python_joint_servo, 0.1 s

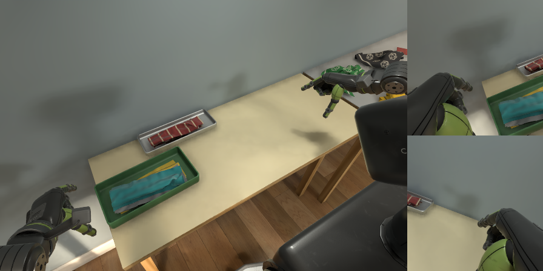R joints 119 103 -110 130 75 -48 42, 412 -352 1005, 25 30 -92, 97 -9 24, 71, tips 15 -12 123, 15 105 124, 7 43 74, -10 40 66, -21 39 59. L joints 34 112 -44 124 91 -20 35, 415 385 1000, 25 -30 -92, -97 -8 -24, 72, tips 15 12 123, 15 -105 124, 7 -43 74, -10 -40 66, -22 -39 59. Torso joints 377. Base. Camera 53 259 1515, 59 -32 -74, -50 -87 -2
right.servo_j([2.076, 1.793, -1.924, 2.261, 1.306, -0.846, 0.732])
right.gripper.move(0.071)
right.move_thumb(0.015, -0.012, 0.123)
right.move_index(0.015, 0.105, 0.124)
right.move_middle(0.007, 0.043, 0.074)
right.move_ring(-0.010, 0.040, 0.066)
right.move_little(-0.021, 0.039, 0.059)
left.servo_j([0.588, 1.961, -0.771, 2.163, 1.583, -0.345, 0.613])
left.gripper.move(0.072)
left.move_thumb(0.015, 0.012, 0.123)
left.move_index(0.015, -0.105, 0.124)
left.move_middle(0.007, -0.043, 0.074)
left.move_ring(-0.010, -0.040, 0.066)
left.move_little(-0.022, -0.039, 0.059)
torso.move(0.377)
base.move(0.000, 0.000, 0.000)

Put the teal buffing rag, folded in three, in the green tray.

right.move_middle(0.007, 0.043, 0.073)
left.servo_j([0.585, 1.957, -0.772, 2.159, 1.580, -0.343, 0.612])
left.move_thumb(0.015, 0.013, 0.123)
left.move_middle(0.007, -0.043, 0.073)
left.move_little(-0.021, -0.039, 0.059)
